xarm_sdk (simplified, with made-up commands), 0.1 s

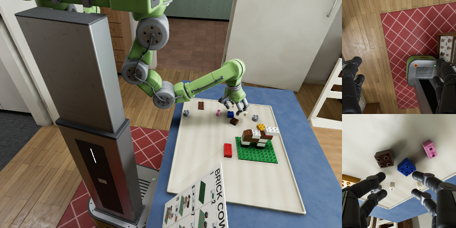R 256 -548 936, 27 -21 -94, 60 80 0, 46, tips 18 -31 146, 18 31 147, -18 31 147, -18 -31 147. L 490 358 997, 0 0 -100, 0 -100 0, 126, tips 18 74 147, 18 -74 147, -18 -74 147, -18 74 147. Base. Camera -614 -493 1580, 72 23 -65, 32 -95 1
right.set_servo_cartesian([256.1, -547.8, 935.9, -180.0, 20.0, 143.0])
right.set_gripper_position(311)
right.move_thumb(18.1, -30.9, 146.5)
right.move_index(18.4, 31.3, 146.6)
right.move_middle(-18.4, 31.2, 146.7)
right.move_ring(-18.4, -31.2, 146.6)
left.set_servo_cartesian([489.8, 358.5, 996.8, -180.0, 0.1, 0.0])
left.set_gripper_position(850)
left.move_thumb(18.4, 74.0, 146.6)
left.move_index(18.4, -74.1, 146.5)
left.move_middle(-18.4, -74.1, 146.5)
left.move_ring(-18.4, 74.1, 146.5)
base.move(0.0, 0.0, 0.0)

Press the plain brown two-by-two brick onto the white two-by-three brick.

right.set_servo_cartesian([250.9, -550.9, 935.9, -179.8, 17.1, 133.5])
right.set_gripper_position(313)
right.move_thumb(18.1, -30.3, 146.5)
right.move_index(18.4, 31.5, 146.6)
right.move_middle(-18.4, 31.8, 146.8)
right.move_ring(-18.4, -31.4, 146.6)
left.set_servo_cartesian([489.8, 358.5, 996.8, -180.0, 0.0, 0.0])
base.move(0.2, 0.0, 0.0)
